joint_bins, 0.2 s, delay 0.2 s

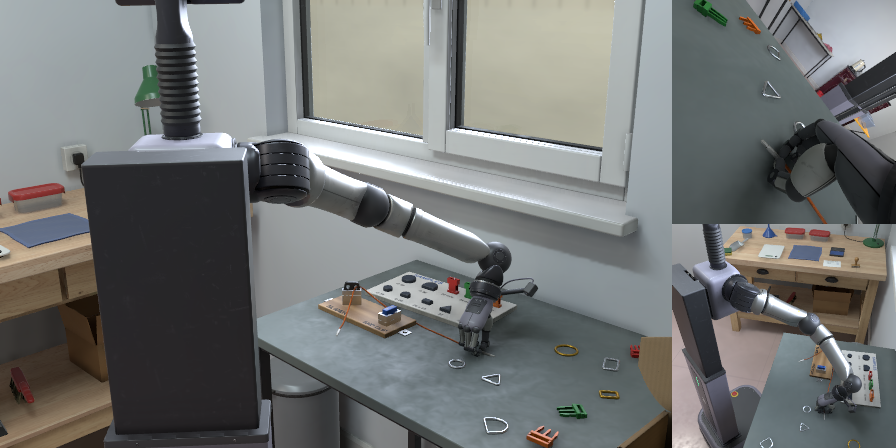R joints 61 31 -61 56 -107 87 -46, 173 -545 -3, -4 -5 -100, -75 67 0, 0, tips 15 31 90, 16 45 91, 5 36 62, -8 34 55. Torso joints 828. Base. Camera -1234 -214 742, 95 -3 -31, -4 -100 -2

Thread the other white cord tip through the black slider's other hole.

128 128 128 128 128 128 128 0 129 130 127 128 127 127 128 128 128 128 128 128 128 128 128 128
